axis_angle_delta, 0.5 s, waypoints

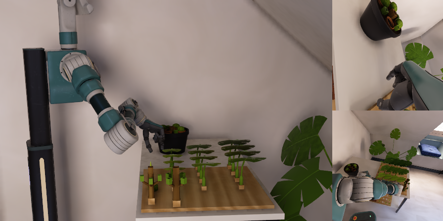R 390 -117 87, 12 -35 -93, 93 36 -2, 32, tips 16 14 125, 15 79 126, 6 43 74, -10 40 66, -22 39 59. Base. Camera -196 -1810 594, 35 92 -19, 93 -35 -2

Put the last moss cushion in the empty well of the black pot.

position: -8.8 -16.9 -3.3; rotation: -0.83 -0.19 -0.53 31.6; thumb: 0.0 0.0 0.0; index: 0.0 0.0 0.0; middle: 0.0 0.0 -0.1; ring: 0.0 0.0 0.0; little: 0.0 0.0 0.0
base: 0.0 0.0 0.0
